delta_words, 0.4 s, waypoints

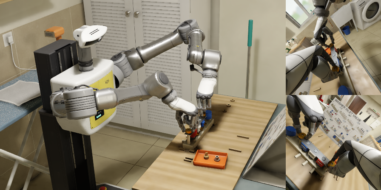R 135 848 1491, 4 100 0, 96 -3 -26, 10, tips 16 32 134, 17 67 136, 7 48 68, -11 47 60. L 208 847 1629, 0 100 -4, 33 4 94, 9, tips 16 -32 134, 17 -67 136, 7 -49 68, -11 -45 61. Base. Camera 954, -2 42 91, 100 6 0

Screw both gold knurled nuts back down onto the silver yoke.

R right 0 cw 39 close 10t501514496i503485495m500500500r500500500 L down 1 away 1 tipaway 1 cw 39 tipleft 1 close 9t501487497i502514495m500500500r500498499 B500500500
